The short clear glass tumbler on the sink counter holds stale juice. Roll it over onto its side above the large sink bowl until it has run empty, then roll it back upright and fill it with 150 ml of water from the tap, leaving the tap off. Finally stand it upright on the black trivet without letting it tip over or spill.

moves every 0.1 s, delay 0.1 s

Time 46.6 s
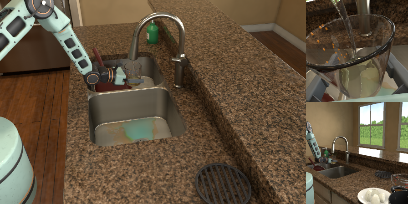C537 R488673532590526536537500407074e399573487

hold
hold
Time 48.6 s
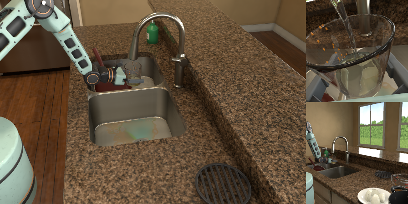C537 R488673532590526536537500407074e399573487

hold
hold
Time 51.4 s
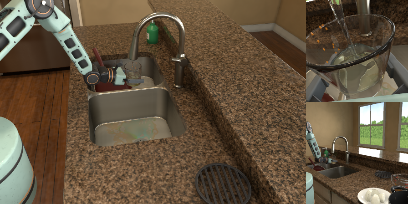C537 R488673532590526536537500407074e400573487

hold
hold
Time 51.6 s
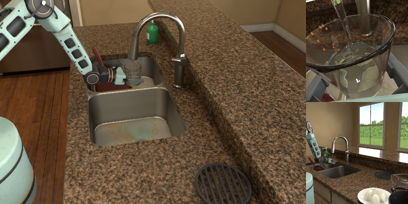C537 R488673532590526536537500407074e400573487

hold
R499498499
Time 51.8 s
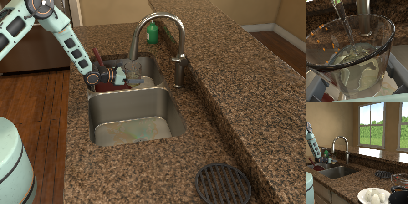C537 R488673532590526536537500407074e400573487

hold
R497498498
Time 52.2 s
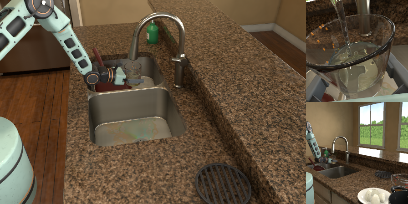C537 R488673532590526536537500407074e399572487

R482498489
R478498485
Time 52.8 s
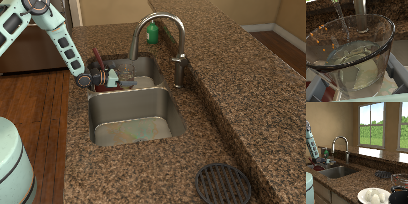C537 R479673524590526536537500407074e396568486

R510490467
R522485469
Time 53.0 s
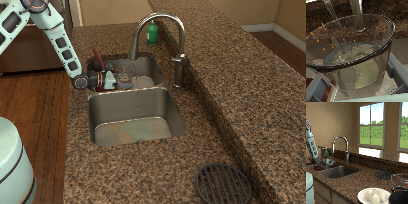C537 R478672519590526536537500407074e397566484

R532479474
R539472480
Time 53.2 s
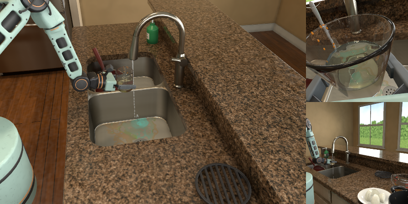C537 R483669513590526536537500407074e400564481

R545466488
R549460496
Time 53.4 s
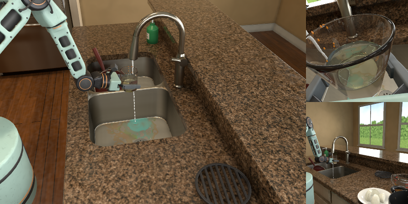C537 R488666511590526536537500407074e402561478

R551456501
R552454505
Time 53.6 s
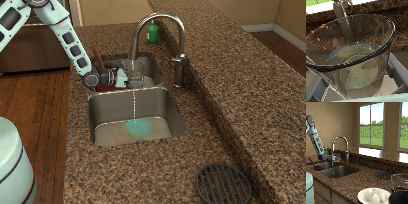C537 R497659510590526536537500407074e404558474

R551455506
R550457507
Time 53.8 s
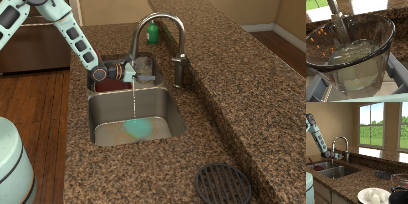C537 R505652511590526536537500407074e406555471

R547464508
R544470509
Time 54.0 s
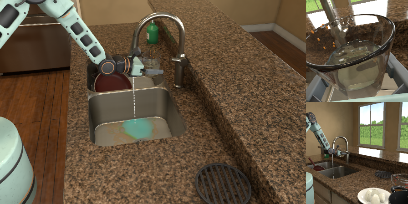C537 R515644513590526536537500407074e408554468

R538480509
R532489508
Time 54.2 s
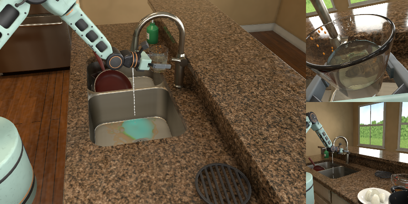C537 R521641514590526536537500407074e410555467

R524498507
R517504506
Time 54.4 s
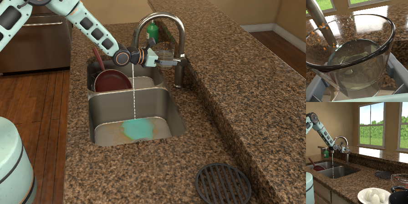C537 R526639515590526536537500407074e412557467

R510509505
R506512503
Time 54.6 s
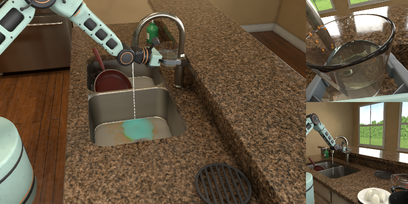C537 R529641516590526536537500407074e413559468

R502513501
R501513500
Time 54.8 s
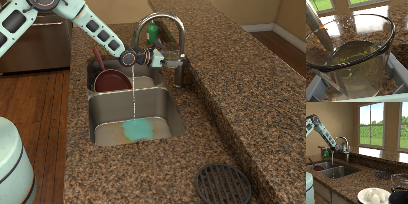C537 R530643517590526536537500407074e414561468

R500511499
R499511499
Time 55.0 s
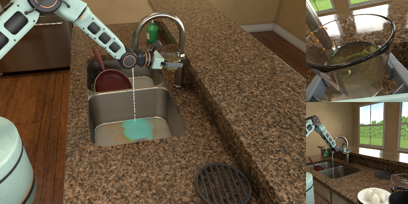C537 R530644517590526536537500407074e415562469

R500507499
R500504499
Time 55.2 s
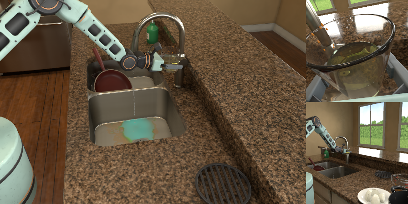C537 R530646517590526536537500407074e416563469

hold
hold
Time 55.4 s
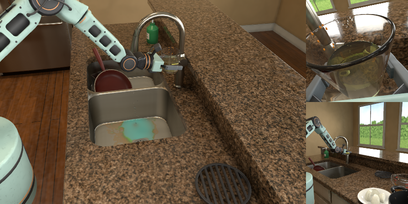C537 R530647517590525536537501407074e416563469

hold
hold
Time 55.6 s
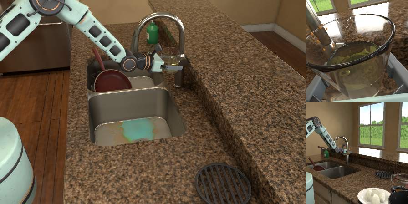C537 R530647517590525537537501407074e416563469

hold
R499501499
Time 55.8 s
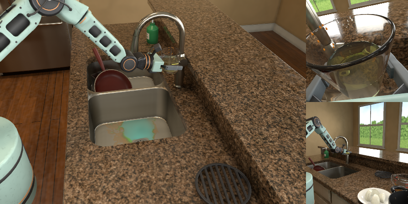C537 R530647517590525537537501407074e416563469

R498499497
R496497492
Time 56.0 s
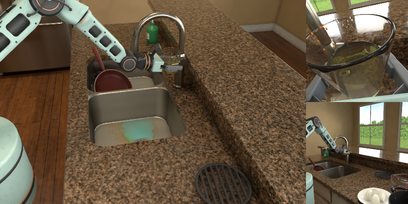C537 R530647517590525536537501407074e416563469

R494494485e494490497
R494493472499502500500e495486493
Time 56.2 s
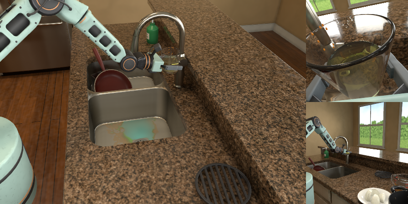C537 R530646516590525536537501407074e415562468

R496492462499504500500
R501496451500507500500
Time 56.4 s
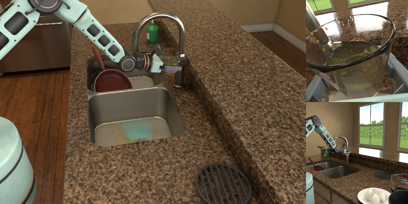C537 R528645510590526535536500407074e414560467

R508501441500509500500
R515507433500511500500
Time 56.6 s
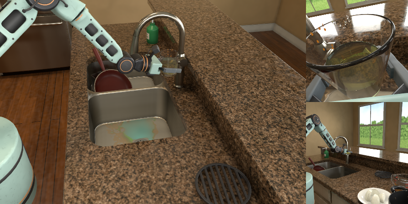C537 R529645504591526532533500406074e415558465

R521511429500513500500
R524514426500515500500
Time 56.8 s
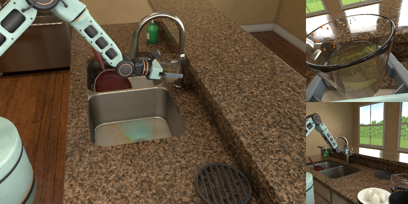C537 R531646493593526526527500404074e418558462

R525515426500516500500
R525516425500516500500
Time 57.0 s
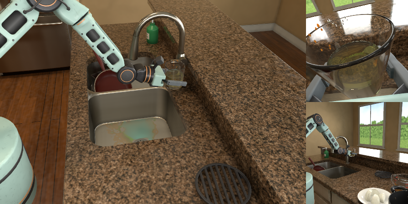C537 R536650478595526516517500401074e421560461

R525515425500516500500
R525515425500516500500e521518490
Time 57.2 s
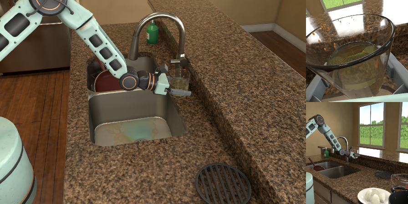C537 R539652469596526510510500400074e424562459

R524515426500515500500e521520490
R524515426500515500500
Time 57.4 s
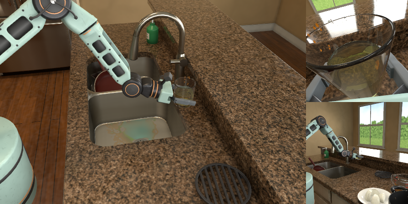C537 R544654457597526501501500400074e428565457

R523515426500515500500
R523515425500516500500
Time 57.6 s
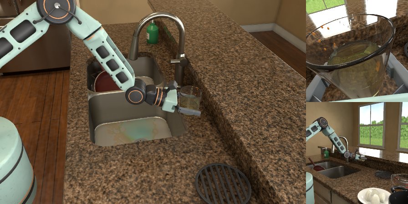C537 R548657445596526493493500400074e431569455

R523515425500516500500
R523515426500516500500
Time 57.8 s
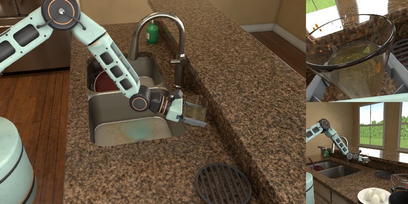C537 R551660433595526485484500401074e435572452

R523515426500515500500
R523514426500515500500
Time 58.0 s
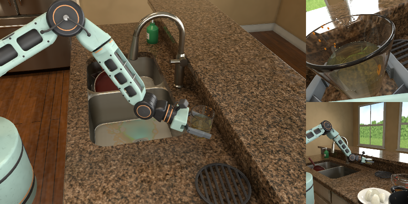C537 R556663418593526474473500404074e439577449

R522515427500515500500
R521516430500515500500
